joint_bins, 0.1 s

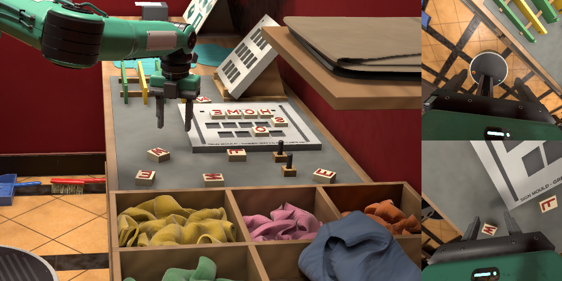R joints 77 82 -90 116 -97 80 -13, 458 -451 76, 0 0 -100, 74 -67 0, 56. L joints 103 33 -79 132 110 -96 111, 359 83 284, 0 0 -100, 17 -99 0, 110. Torso joints 610. Base. Camera -250 -1805 636, 48 80 -37, 87 -50 4

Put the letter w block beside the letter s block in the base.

126 136 128 132 128 126 149 129 128 128 128 128 128 128 128 255 128 128 128 128
